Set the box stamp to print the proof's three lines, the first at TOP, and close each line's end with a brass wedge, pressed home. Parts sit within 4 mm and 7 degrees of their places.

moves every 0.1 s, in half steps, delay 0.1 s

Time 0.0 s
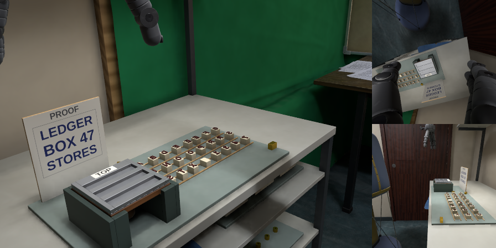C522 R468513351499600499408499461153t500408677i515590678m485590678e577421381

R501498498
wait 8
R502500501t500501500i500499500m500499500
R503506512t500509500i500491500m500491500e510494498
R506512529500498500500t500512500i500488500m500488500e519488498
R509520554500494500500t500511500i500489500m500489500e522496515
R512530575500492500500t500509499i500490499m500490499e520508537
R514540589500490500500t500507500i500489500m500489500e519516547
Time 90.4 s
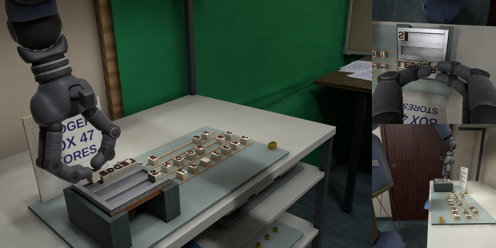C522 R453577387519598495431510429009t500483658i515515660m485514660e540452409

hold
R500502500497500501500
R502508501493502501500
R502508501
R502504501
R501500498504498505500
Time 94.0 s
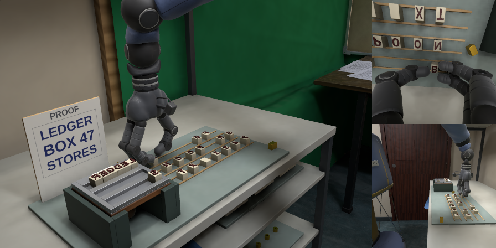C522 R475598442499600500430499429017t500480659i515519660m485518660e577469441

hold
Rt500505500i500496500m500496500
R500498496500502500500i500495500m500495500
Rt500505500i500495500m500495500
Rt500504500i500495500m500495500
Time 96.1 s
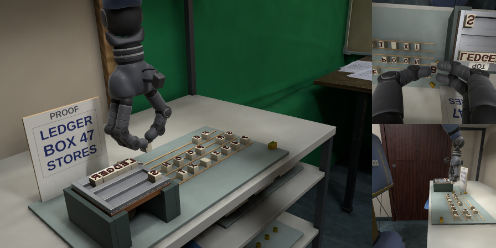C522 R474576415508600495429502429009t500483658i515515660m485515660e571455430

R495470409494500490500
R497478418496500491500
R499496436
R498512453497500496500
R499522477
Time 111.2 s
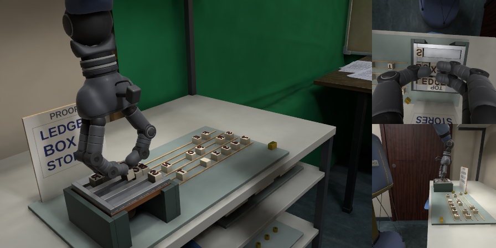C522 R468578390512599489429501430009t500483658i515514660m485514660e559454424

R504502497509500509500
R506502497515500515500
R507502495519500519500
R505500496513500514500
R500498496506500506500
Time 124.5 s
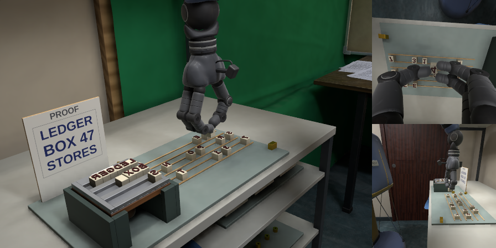C522 R506577434504600498429501430009t500483659i515514660m485514661e607460442

R429462421496500495500e414460465
R429464421496500495500e411448454
R430466419497500494500e412460457
R430468419497500494500e414480465
R428472420496500495500e415490467
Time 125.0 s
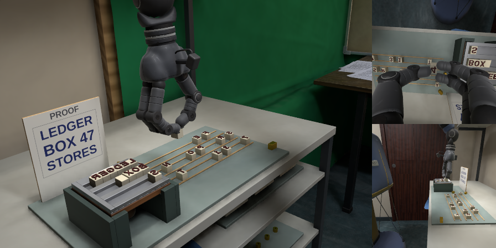C522 R488568413510599495429503430009t500483659i515514660m485514661e584449431

R429476418496500495500e416492466
R430480416497500496500e415496463
R428486415497500496500e415502463
R430500419497500496500e416512466
R437518427e421522470
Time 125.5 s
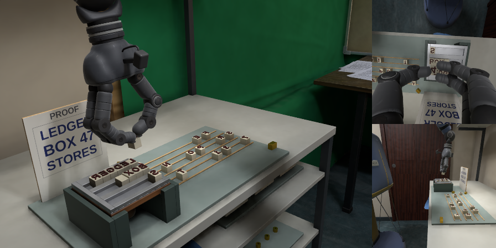C522 R469565391514599492429505429009t500483659i515514660m485514661e561448420

R457538449498500499500e439532487
R477552471498500499500e459538505
R492548489
R498534495
R499514497
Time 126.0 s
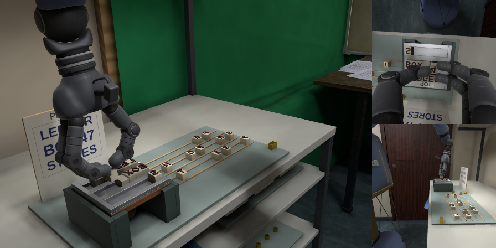C522 R462575384516598491429505429009t500483659i515514660m485514661e551454419

R500502496
hold
hold
R501502498499498497500
R502508501500498496500
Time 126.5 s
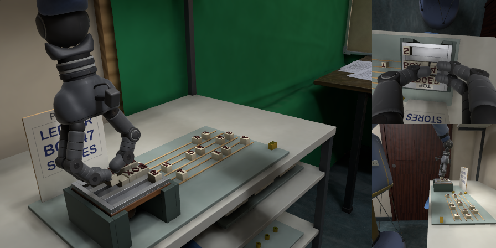C522 R462577384516598491430505429009t500483659i515514660m485514661e550456420

R502508501
R500504500
R503500499505500503500
R503500499510500508500
R505500496516500516500
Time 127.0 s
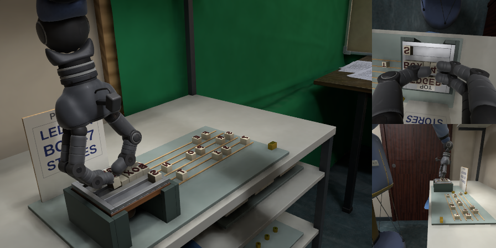C522 R463579385515599495430507429009t500483659i515514660m485514661e550456420

R506502494519500519500
R506502494513500514500
R502502496
hold
hold
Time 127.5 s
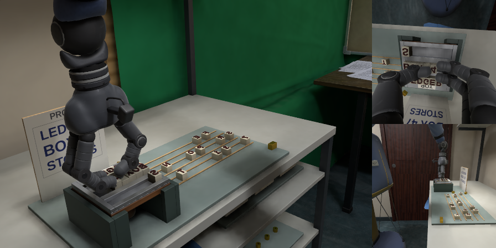C522 R463580385505600504429506430009t500483659i515514660m485514661e553454421

hold
Rt500503499i500498500m500497498
R500498496t500501500i500499500m500499500
Rt500499500i500501500m500501500
R502496496t500498500i500503500m500503500
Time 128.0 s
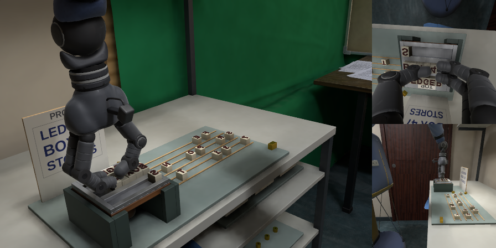C522 R464580384505600503429506430009t500483659i515514661m485514661e554454421

R504484500t500496500i500504500m500504500e508490498
R510472508i500504500m500505500
R526472528502500501500t500498499
R546484550m500502499
R563496568499500502500m500500499e578500540
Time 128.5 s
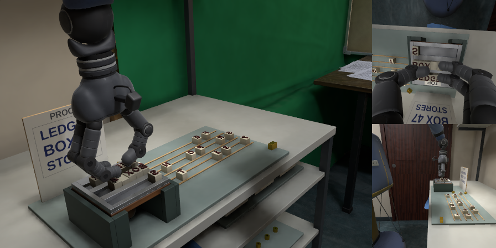C522 R469575391505600504429506430017t500479659i515519660m485519661e562451423

R570502577e588504543
R573506579499500502500e588510543
R571510579e586514542
R571512580499500502500e586516538
R571514580e586518535
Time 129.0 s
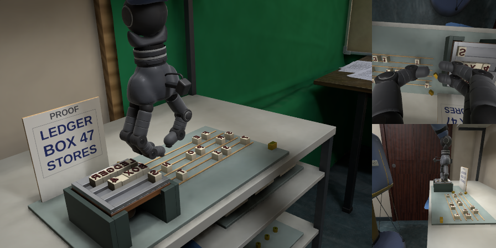C522 R488578413502600502429503429017t500479658i515519660m485519660e586453434

R573514579e587518532
R571514578500500500500e585520528
R571514578499502502500e584524525
R571516580e581526523
R571518579501500503500e578528520
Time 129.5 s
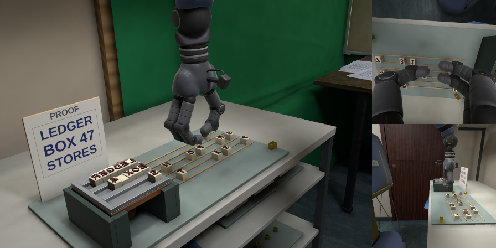C522 R506582432501600501429501430017t500479658i515519660m485519660e605457440

R569518579e577528517
R570518577e574528515
R571522575500500500500e568530512
R568524576e565530510
R564528574500502500500e564548517
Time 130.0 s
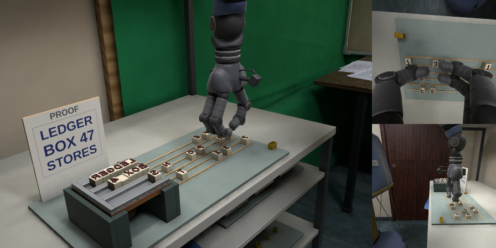C522 R526589456499600500429499430017t500479658i515519660m485519660e629466445

R554532559e556562523
R542536544500500500500
R522532521
R504524505
R499512497
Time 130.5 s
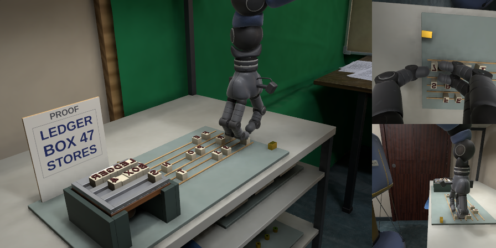C522 R535598467499600500429499430017t500479658i515519660m485519660e638476449

R499502497
hold
hold
R499498497502500501500t500505500i500495500m500495500
R500498496502498501500
Ri500495499m500495500
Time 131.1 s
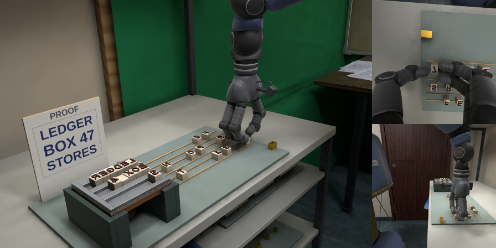C522 R535599467498600501429499430013t500481658i515517661m485517660e638477449

Rt500504501i500494500m500495500
Rt500499499i500499499m500499499
Rt500501498i500498498m500498498
Rt500502498
Rt500504498i500497499m500498499
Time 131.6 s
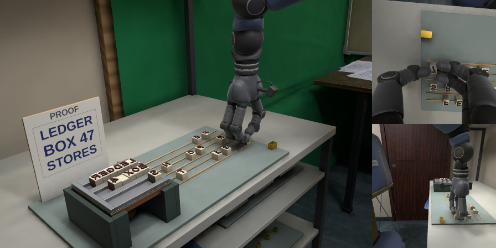C522 R536599466498600501429499429009t500482658i515514660m485514660e638477449

hold
hold
Rt500503499
R499494497
R497480496
